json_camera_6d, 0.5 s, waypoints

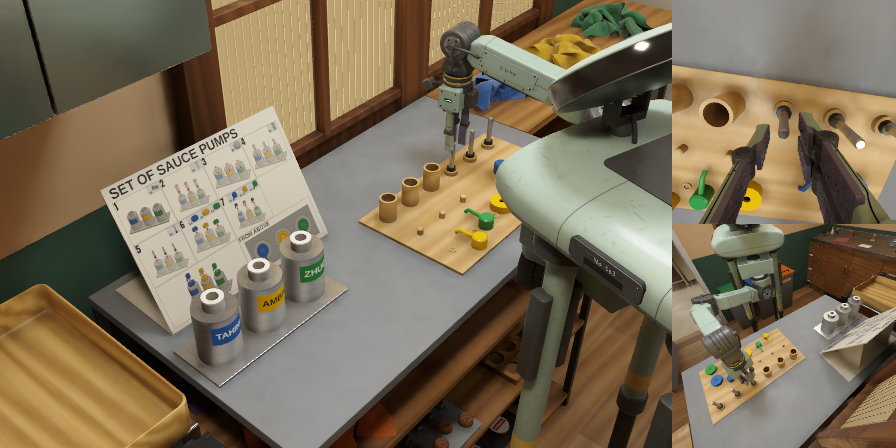R 275 -198 1823, 3 80 60, 56 -51 66, 29. Base. Camera 1042, -3 -80 -60
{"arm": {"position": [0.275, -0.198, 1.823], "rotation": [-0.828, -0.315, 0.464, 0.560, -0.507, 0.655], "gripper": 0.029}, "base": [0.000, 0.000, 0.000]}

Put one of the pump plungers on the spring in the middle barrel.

{"arm": {"position": [0.275, -0.185, 1.831], "rotation": [-0.828, -0.317, 0.463, 0.560, -0.508, 0.655], "gripper": 0.028}, "base": [0.000, 0.000, 0.000]}
